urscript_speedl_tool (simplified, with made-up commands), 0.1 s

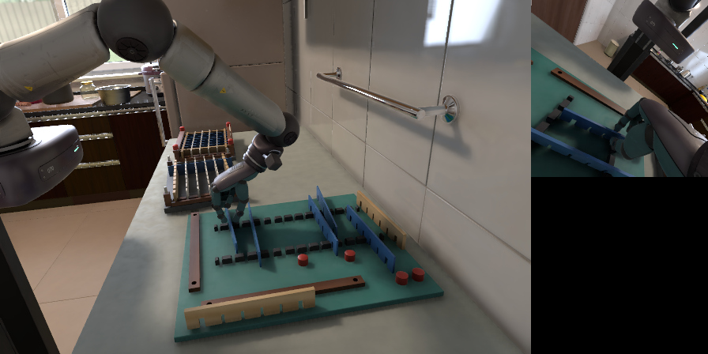R -109 388 670, -10 99 -2, -99 -10 -9, 4, tips 15 32 124, 16 59 126, 7 44 74, -10 40 66, -21 39 60. Base. Camera 437, -3 40 92, 100 6 0

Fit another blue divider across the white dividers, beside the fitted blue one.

speedl(in_tool([-0.001, -0.004, -0.001, 0.00, 0.00, 0.00]), a=5)
rq_move(255)
set_thumb([0.000, 0.016, 0.000])
set_index([0.004, -0.022, 0.001])
set_middle([0.000, 0.000, 0.000])
set_ring([0.000, 0.000, 0.000])
set_little([0.000, 0.000, 0.000])
set_base([0.000, 0.000, 0.00])
